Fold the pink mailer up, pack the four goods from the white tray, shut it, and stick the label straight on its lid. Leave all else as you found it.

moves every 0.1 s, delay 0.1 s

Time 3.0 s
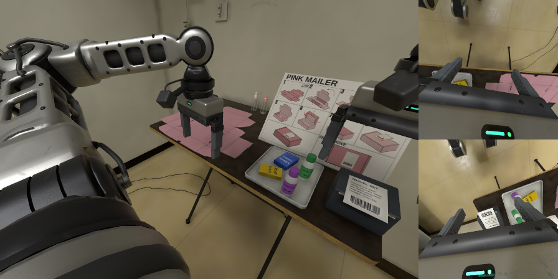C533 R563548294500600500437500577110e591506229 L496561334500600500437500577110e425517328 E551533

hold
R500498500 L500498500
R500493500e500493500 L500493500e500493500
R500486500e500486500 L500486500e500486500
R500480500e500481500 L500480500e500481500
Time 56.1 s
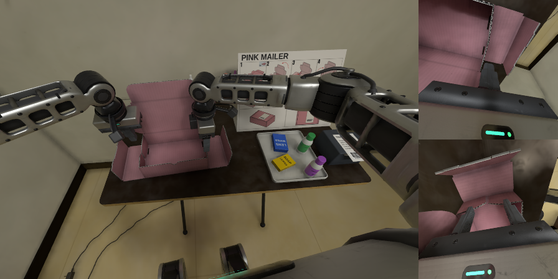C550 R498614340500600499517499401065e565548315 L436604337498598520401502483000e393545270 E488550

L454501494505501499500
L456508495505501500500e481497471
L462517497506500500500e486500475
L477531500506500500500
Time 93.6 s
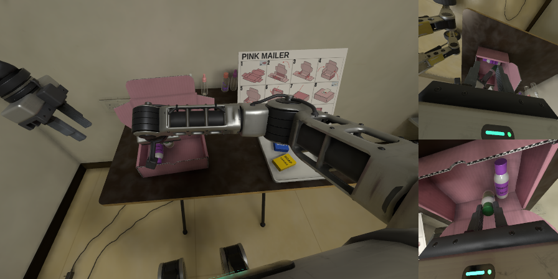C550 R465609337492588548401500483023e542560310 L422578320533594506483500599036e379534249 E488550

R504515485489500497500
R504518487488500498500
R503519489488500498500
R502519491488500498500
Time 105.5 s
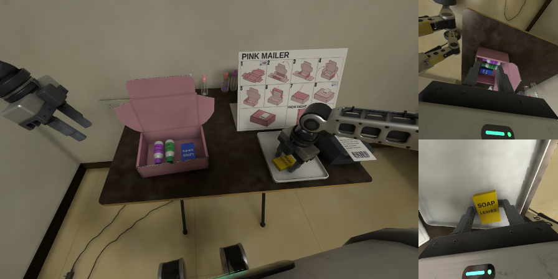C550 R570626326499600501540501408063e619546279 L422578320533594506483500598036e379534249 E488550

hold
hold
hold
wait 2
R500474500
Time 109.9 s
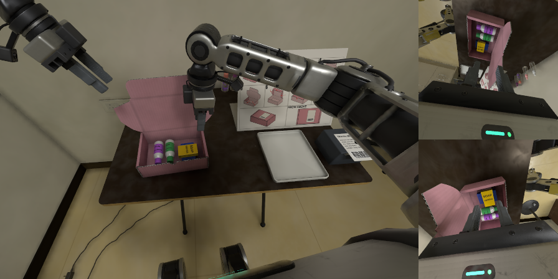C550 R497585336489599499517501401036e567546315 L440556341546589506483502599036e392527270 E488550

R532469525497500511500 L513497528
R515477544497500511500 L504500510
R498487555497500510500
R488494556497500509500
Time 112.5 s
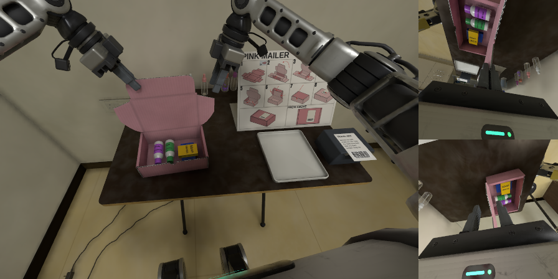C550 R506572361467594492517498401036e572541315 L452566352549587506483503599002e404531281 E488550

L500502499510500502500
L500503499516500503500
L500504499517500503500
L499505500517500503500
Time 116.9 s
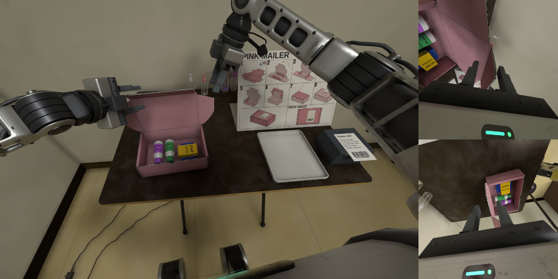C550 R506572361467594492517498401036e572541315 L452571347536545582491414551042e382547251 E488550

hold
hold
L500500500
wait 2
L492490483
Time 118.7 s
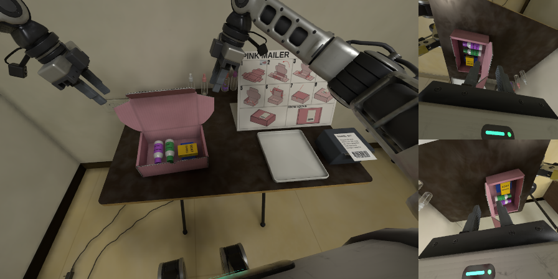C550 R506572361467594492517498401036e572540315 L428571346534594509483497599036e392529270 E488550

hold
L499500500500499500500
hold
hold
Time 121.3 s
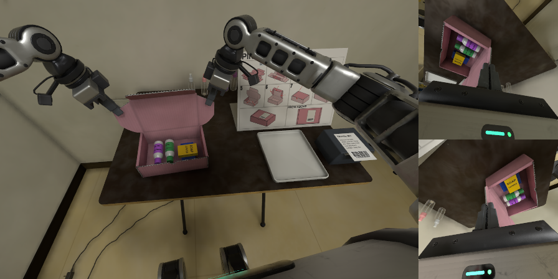C550 R501584356467594508479501402002e578548312 L433584345529594518447499585001e390533268 E488550

R498503492501518499500 L504503494500483502500
R498503493501517499500 L504503494500482501500
R497503493501517499500 L505503494500482501500
R497503493501517499500e498499501 L505503494500483501500
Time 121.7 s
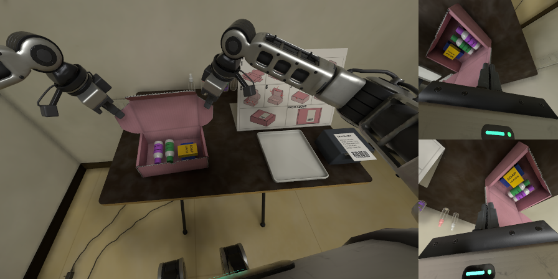C550 R501584353470593519454504411002e580550311 L435584342522593528427497568001e387532264 E488550

R497503493501517500500 L505504494500483501500
R496504493501517500500 L506504494500483501500
R496504493501517500500 L506504495500482500500
R496504493501517500500 L506504495500482500500e501497502
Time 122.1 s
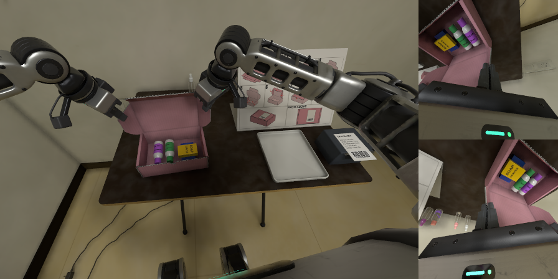C550 R499584350475592529432505427002e580550311 L437584339514592536411496546001e386532263 E488550

R496504493501517500500 L506504495500483500500e503496505
R495504493500517501500 L506504496500483499500
R495505494500517501500 L506505496500483499500
R495505494500517501500 L506505497501483499500
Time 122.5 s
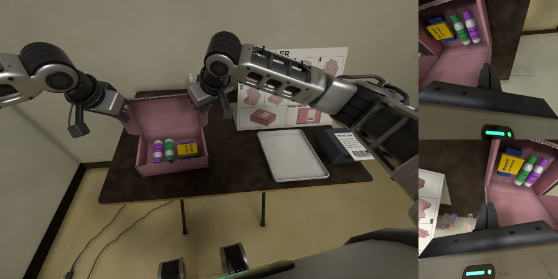C550 R498584348481591538415504447002e576552312 L440584337505591542402496521001e386530263 E488550

R495505494501517501500 L506505497501483498500
R495505494500517502500 L506505497501482498500
R494505495500517502500 L506505497501482498500
R495506494501516502500e487503500 L506506497502484498500
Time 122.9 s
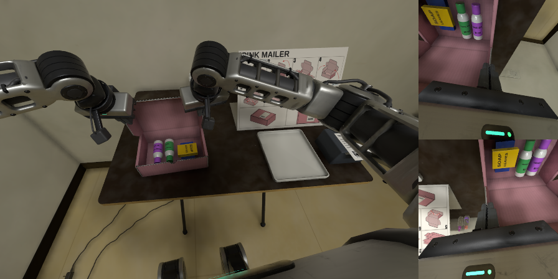C550 R496584345488588545404502472002e571554312 L443584336496589546400498495001e388532266 E488550

R498510491507510503500 L504510492507490499500
R501513487513503503500 L503514487513497501500
R502516485516500502500 L502516485515500503500
R502517486515500502500 L502517486515500503500
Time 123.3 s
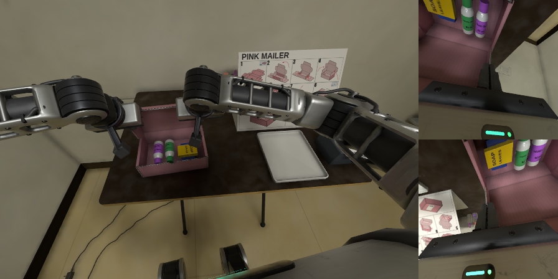C550 R495588342491580559401499487002e570558311 L445588333489580558402502480001e388536266 E488550

R502518487515499502500 L502518487515500503500
R502518488515499502500 L502518488515500503500
R502519489515500502500 L501519489514500503500
R502520490515500502500e500514492 L501519491515500503500e503523495
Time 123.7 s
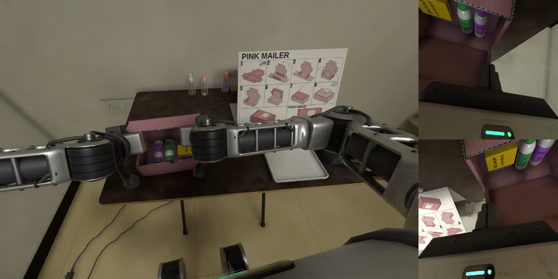C550 R495594336488560579401498486002e573565307 L446594327485560578402502480001e387545262 E488550

R502521492515500502500e499513492 L501520492515500503500e506523496
R502519493514500501500e498513492 L501519493514500503500e506522496
R502513494508498498500 L500512494507502503500
R502506497502497496500 L499505496500503504500
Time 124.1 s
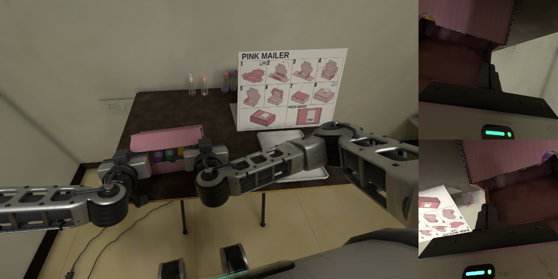C550 R496601332486536592401497486002e572572303 L447601323483537591402503481001e389556259 E488550

R502503498499497496500 L499502498
L500501499497501501500
hold
L500502500
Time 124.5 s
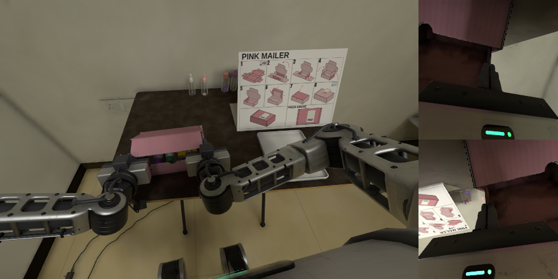C550 R497602331484535592402501482002e573571303 L446602322485535592401499484001e389556258 E488550

R500500500500500500500
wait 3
R500500500500500500512
hold
hold
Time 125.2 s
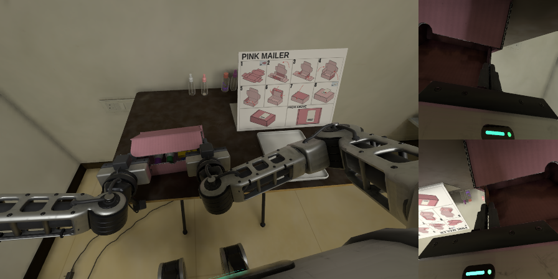C550 R497601331484535592402501482014e573571303 L446602322485535592401499484001e389556258 E488550

hold
R500500499
R503500485499500499500
R507499468
R520498473e511503494
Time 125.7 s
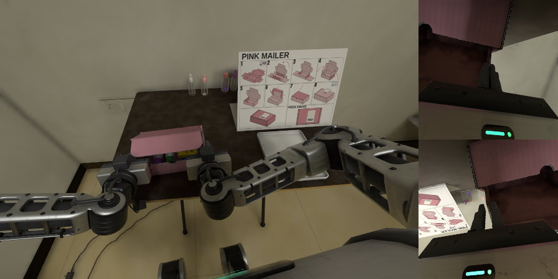C550 R498601327484535592402502482014e573572302 L446602322485535592401499484001e389556258 E488550

R533497491500500500486e529491496
R526485507e527483501
R508469513e510482507
R495460514e497483512
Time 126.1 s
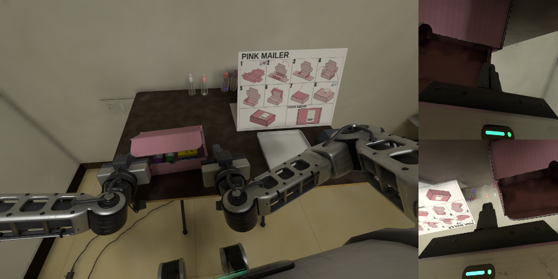C550 R507596323483536592402502482000e582570301 L446602322485535592401499484001e389556258 E488550

R490459513e490484513
R479469507494497501500e484488512
R467481498488493503500e480492511
R460492490485490504500e477498508
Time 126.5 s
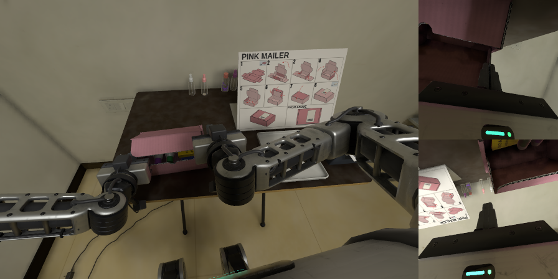C550 R501581327480541589402499479000e579563306 L446602322485535592401499484001e389556258 E488550

R458500486485489505500e477502505
R463510481485489505500e482507501
R469516477485490505500e488510498
R481513482489493503500
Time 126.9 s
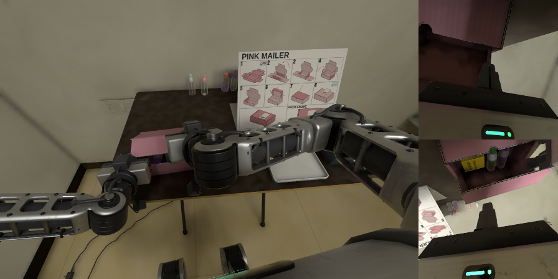C550 R484583320464558573407486465000e569564308 L446602322485535592401499484001e389556258 E488550

hold
hold
R500501501
hold
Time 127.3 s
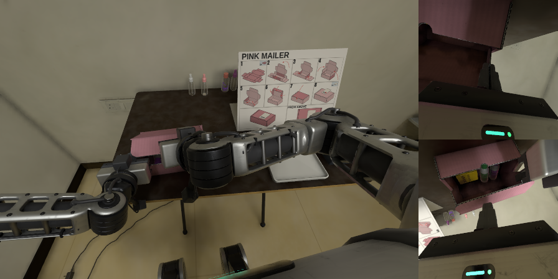C550 R481585317460562568409482463000e567566308 L446602322485535592401499484001e389556258 E488550

R500504501
R500508501
R500509501
R500508501 L500502500499500500512
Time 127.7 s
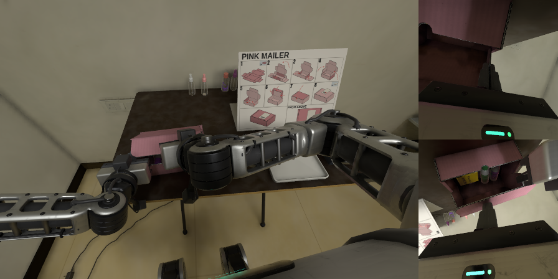C550 R481587317460562568409482463000e568566307 L446602322485535592401499484001e389556258 E488550

hold
hold
hold
hold
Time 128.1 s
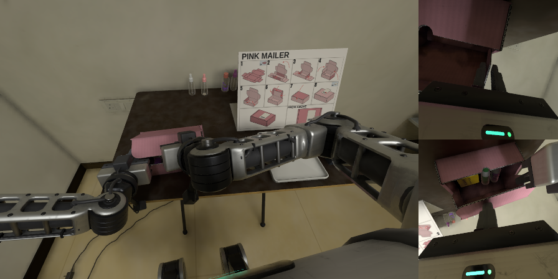C550 R481589317460562568409482462000e569567307 L446602322485536592401499484013e389556258 E488550

hold
L500500499
L502498485
L504496467
L490496467e488497481
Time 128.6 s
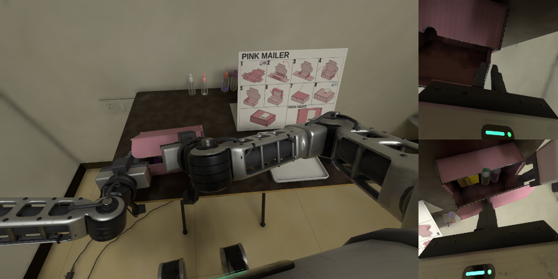C550 R481589317460562568409482462000e568567307 L447601318485536592401499484013e389557257 E488550

L470497481499500500500e479482471
L465493502494501497500
R500501500 L471486519488502494500
R500503499 L478483529485503492500
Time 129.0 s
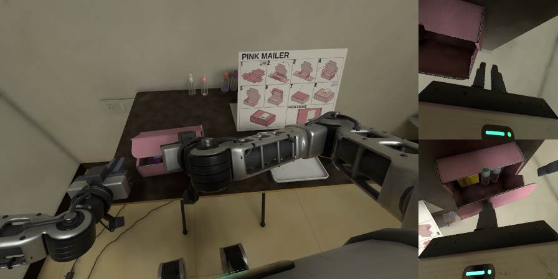C550 R481589317460562568409482463000e569567307 L436599313487542590401501485013e381550246 E488550

R500505498 L483484534484504491536
R500505497 L487486537484504491500e497469503
R500505497 L491489539483503491500
R501506497 L496491540483503491500
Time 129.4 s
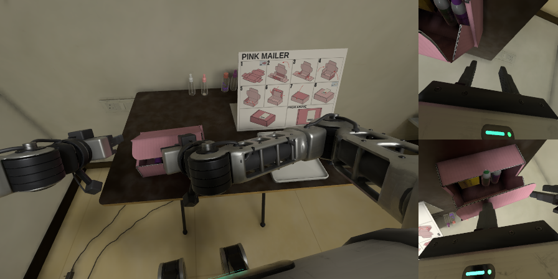C550 R481591317460562568409482463000e569568306 L429592328498563578401510489049e376536242 E488550

R501506497 L501492540483504491500
L512494536484504491500
L523498531484503491500
L531501526483503491500
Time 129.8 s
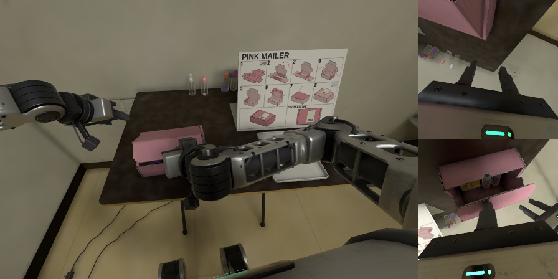C550 R481592316460562568409482463000e569569305 L432589345512579560403521491049e382526255 E488550

L536502522483504492500e529495538
L538504519484504492500e532501537
L538504519484503491500e534508534
L537509517483503491500e538515533
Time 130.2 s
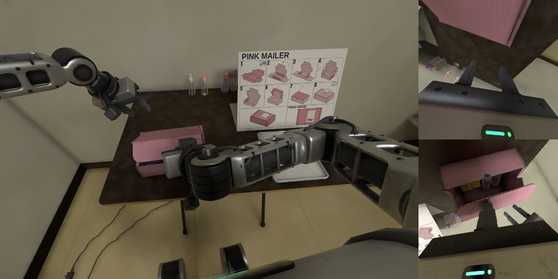C550 R481592315460562568409482462000e569569305 L447590355525589538405531490049e394525272 E488550

L535514515484504491500e542520532
L532521512485504492500
R500501500 L528527509485503492500
L518531504489502494500
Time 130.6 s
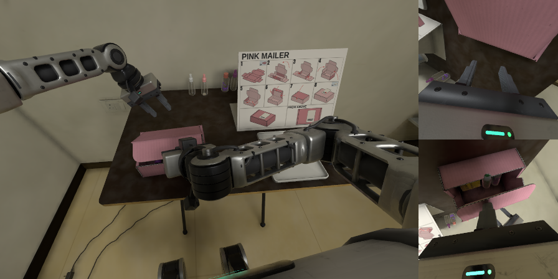C550 R481592316460562568409482463000e569569305 L462597361538591513409540486049e413533286 E488550

L507535499
L500537497
L499537496
L500526498
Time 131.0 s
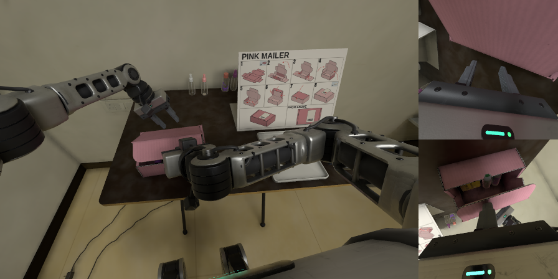C550 R481592316460562568409482463000e569569305 L466613360542590506411543485049e424544290 E488550

hold
L500501500
hold
L499500500
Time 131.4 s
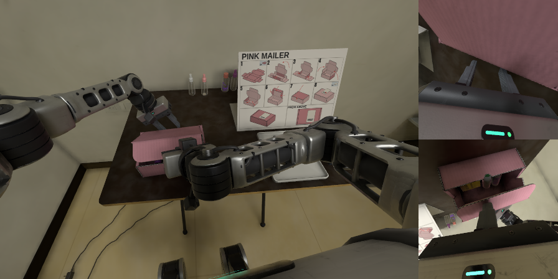C550 R481592316460562568409482463000e569569305 L466617360542591507411542485049e425548289 E488550

hold
hold
L499499500
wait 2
L501501494
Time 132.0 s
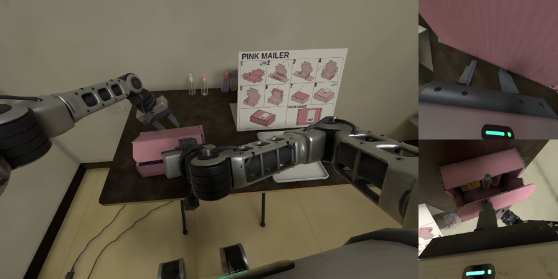C550 R481592316460562568409482463000e569569305 L465617360542591507411542484049e425547289 E488550

R501503500 L502503489500499500500e485495496
R500516501 L501502491
R500529503500499500500e507506494
R500525505
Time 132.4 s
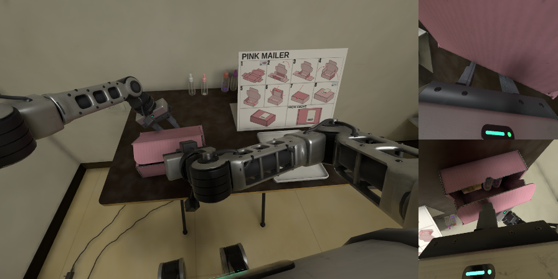C550 R481597316460562568409482462000e570570305 L466617357542591508411542484049e420546288 E488550

R500515507500500500500
R499509508
R499507508
R498507508
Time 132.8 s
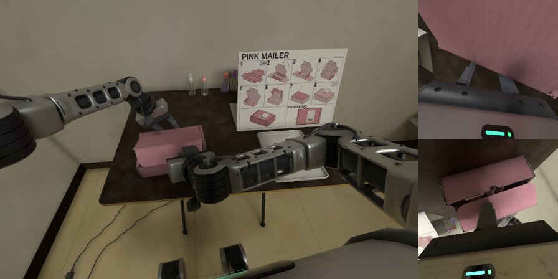C550 R481603318459561568409482462000e572572303 L466618357542591507411542484049e420546288 E488550

R498507508
R499508506
R499509503
R500509501
